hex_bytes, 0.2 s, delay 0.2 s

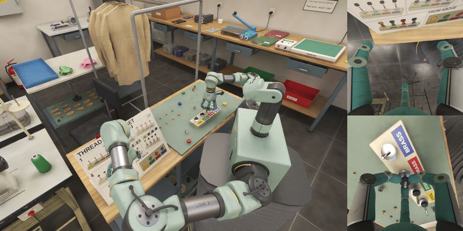R 225 798 982, 0 100 0, -28 0 -96, 17, tips 0 -17 132, 14 8 132, -14 8 132. L -202 658 404, 0 100 0, 36 0 93, 142, tips 0 82 147, 71 -41 147, -71 -41 147. Base. Camera 1664, -2 66 75, 100 3 0

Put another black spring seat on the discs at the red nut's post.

7FC7F9821800800800FB98007F88118108068087F380A80C800800800800800800000800800800800800800800800800800800800
